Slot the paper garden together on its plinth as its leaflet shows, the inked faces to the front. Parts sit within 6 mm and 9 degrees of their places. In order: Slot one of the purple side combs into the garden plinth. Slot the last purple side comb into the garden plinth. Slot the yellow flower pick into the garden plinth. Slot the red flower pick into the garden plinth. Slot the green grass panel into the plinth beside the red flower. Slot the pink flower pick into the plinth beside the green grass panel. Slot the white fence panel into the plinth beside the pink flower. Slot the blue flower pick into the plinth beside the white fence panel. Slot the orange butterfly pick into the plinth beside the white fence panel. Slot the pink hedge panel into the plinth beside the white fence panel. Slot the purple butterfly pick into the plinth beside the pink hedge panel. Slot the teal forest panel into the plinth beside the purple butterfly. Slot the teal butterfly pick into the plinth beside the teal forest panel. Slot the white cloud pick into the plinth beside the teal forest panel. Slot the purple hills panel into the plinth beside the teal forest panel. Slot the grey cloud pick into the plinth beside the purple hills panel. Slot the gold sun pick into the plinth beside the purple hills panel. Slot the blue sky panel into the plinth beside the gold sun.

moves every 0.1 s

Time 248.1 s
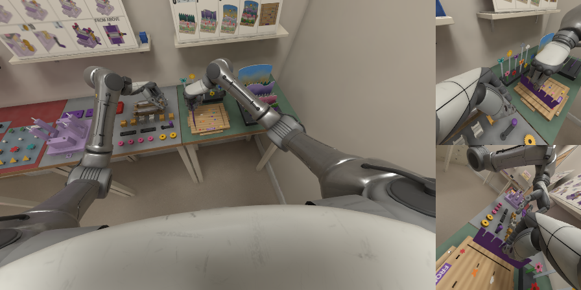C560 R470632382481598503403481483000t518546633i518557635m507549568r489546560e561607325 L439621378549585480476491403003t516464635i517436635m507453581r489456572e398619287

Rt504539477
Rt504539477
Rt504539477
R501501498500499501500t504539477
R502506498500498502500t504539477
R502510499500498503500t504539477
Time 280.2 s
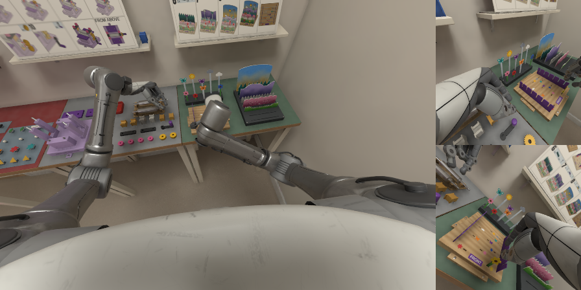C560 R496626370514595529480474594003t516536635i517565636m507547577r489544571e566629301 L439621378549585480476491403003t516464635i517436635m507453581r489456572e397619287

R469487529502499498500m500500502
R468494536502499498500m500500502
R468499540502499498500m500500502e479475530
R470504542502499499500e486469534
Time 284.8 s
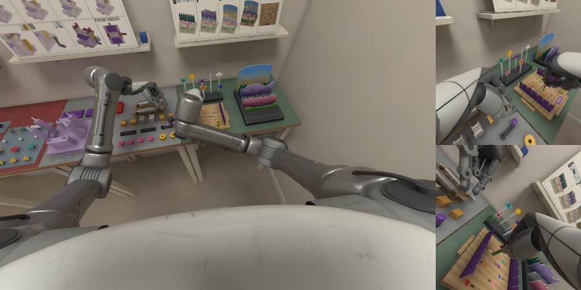C560 R479627375520593531478474594000t518546633i518557635m507548568r489547560e552621312 L439621378549585480476491403003t516464635i517436635m507453581r489456572e398619287

R509507467t505539477e503512486
R505505479498501499500t505539477e501506492
Rt505539477e499502497
Rt505539477
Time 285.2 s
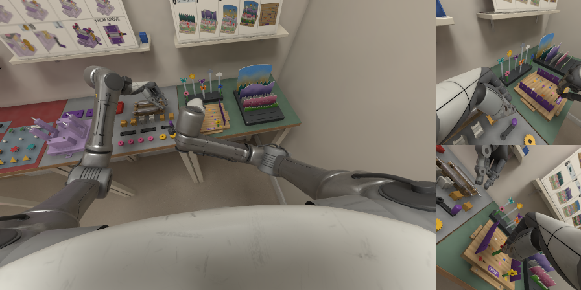C560 R481630366521594529479476595000t518546633i518557635m507548568r489547560e553625307 L439621378549585480476491403003t516464635i517436635m507453581r489456572e398619287

R501500499499500499500t505539477
Rt505539477
Rt505539477
Rt505539477
R502503498t505539477
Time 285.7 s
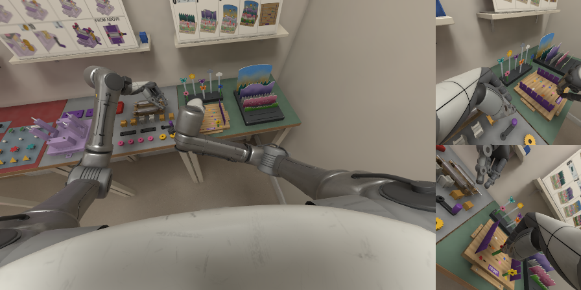C560 R481630366522594528478477595000t518546633i518557635m507548568r489547560e553625307 L439621378549585480476491403003t516464635i517436635m507453581r489456572e398619287

R503510496t505539477
R503513495499500499500t505539477
R502512497t505539477
R501509498t505539477
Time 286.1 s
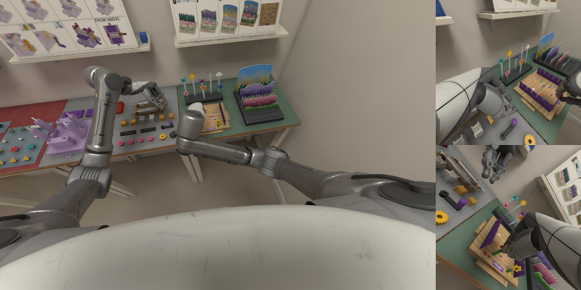C560 R481635364523594527478478595000t518546633i518557635m507548568r489547560e554626305 L439621378549585480476491403003t516464635i517436635m507453581r489456572e398619287

Rt505539477
Rt504539477
Rt504539477
Rt504539477
Rt504539477
Rt504539477
Rt504539477i509459472
Rt504539477
Rt504539477
R501500499t504539477
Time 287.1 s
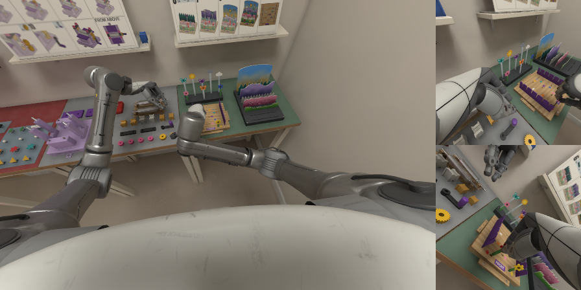C560 R481636364522594527478478595000t518546633i518557635m507548568r489547560e554627305 L439621378549585480476491403003t516464635i517436635m507453581r489456572e398619287

R502502499t504539477
R502504500t504539477
R501504500t504539477
R501503499t504539477
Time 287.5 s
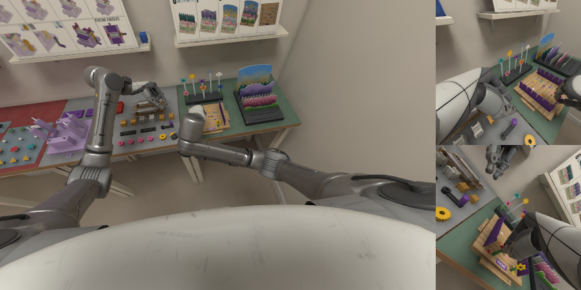C560 R482638364523594527478478595000t518546633i518557635m507548568r489547560e555627304 L439621378549585480476491403003t516464635i517436635m507453581r489456572e398619287

Rt504539477
Rt504539477
Rt504539477
Rt504539477
R501501499t504539477
R501504499t504539477
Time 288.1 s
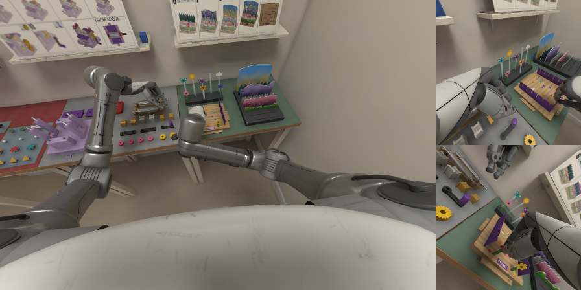C560 R482639364523594527478478595000t518546633i518557635m507548568r489547560e555628304 L439621378549585480476491403003t516464635i517436635m507453581r489456572e398619287

R501505499t504539477
Rt504539477
Rt504539477
Rt504539477
Rt504538477
Rt502523490i505475488
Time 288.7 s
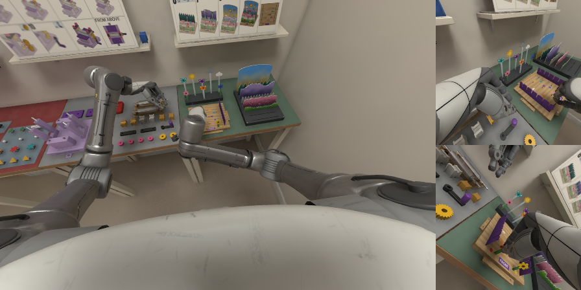C560 R482640364523594527478478595000t518546633i518557635m507548568r489547560e555628303 L439621378549585480476491403003t516464635i517436635m507453581r489456572e398619287

Rt500502499i500497499
Rt500499500i500501500
hold
Ri500501500
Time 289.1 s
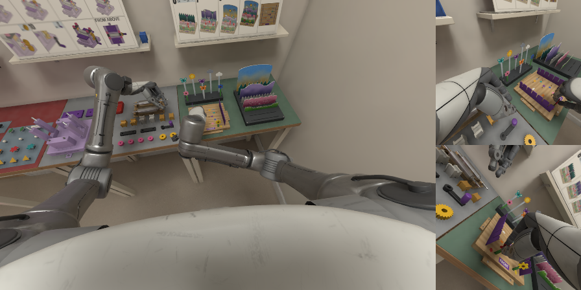C560 R482640364523594527478478595000t517543634i518559635m507548568r489547560e555628303 L439621378549585480476491403003t516464635i517436635m507453581r489456572e398619287

Rt500500499
Rt500497499i500504499
Rt499493500i499506499m500498504r500498505
Rt499493501i499506500m500499508r500497507
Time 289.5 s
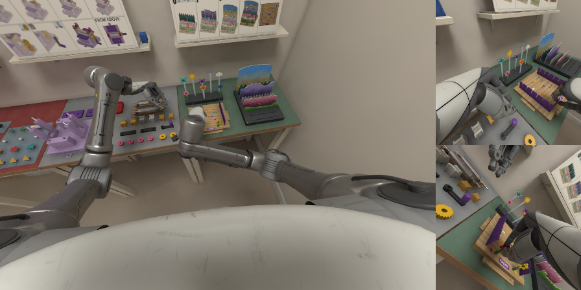C560 R482640364523594527478478595000t517540633i518563635m507548569r489546561e555628303 L439621378549585480476491403003t516464635i517436635m507453581r489456572e398619287

Rt499496501i499503501m500499508r500497507
R501496499i500500501m500500502r500499505 L506500500501499500500
R501487499m499500502r500500504 L515501501502498499500
R506478500500499501500m499500502r500500503e503494508 L527503502502496499500
